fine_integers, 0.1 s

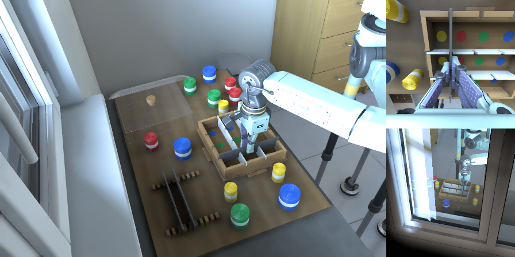R 609 -5 67, 3 0 -100, -5 -100 0, 3. Base. Camera 950 540 781, -22 -68 -70, -93 37 -7
60872,-492,6737,31389,-724,517,298,0,0,0

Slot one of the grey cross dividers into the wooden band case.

60966,-526,6236,31448,-726,258,1,-22,6,2
